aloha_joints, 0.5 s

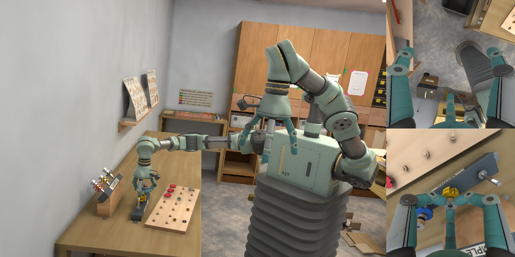R joints 56 68 -50 77 -142 115 166, 465 -558 76, 0 0 -100, 94 -35 0, 17, tips 0 -17 131, 14 8 131, -14 8 132. L joints 132 0 -127 26 -104 151 -130, 562 114 504, 0 0 -100, 0 -100 0, 142, tips 0 82 147, 71 -41 147, -71 -41 147. Torso joints 411. Base. Camera 1254 513 711, -69 -69 -22, -72 69 10
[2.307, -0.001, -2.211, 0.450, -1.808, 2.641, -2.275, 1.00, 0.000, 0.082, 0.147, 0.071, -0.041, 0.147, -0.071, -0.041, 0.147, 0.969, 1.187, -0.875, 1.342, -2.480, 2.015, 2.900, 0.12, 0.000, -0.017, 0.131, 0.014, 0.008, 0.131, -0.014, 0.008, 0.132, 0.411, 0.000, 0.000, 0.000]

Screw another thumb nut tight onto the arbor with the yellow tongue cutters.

[2.307, -0.001, -2.211, 0.452, -1.808, 2.640, -2.274, 1.00, 0.000, 0.082, 0.147, 0.071, -0.041, 0.147, -0.071, -0.041, 0.147, 0.970, 1.189, -0.874, 1.341, -2.480, 2.017, 2.906, 0.15, 0.000, -0.020, 0.132, 0.016, 0.009, 0.132, -0.017, 0.009, 0.132, 0.411, 0.000, 0.000, 0.000]
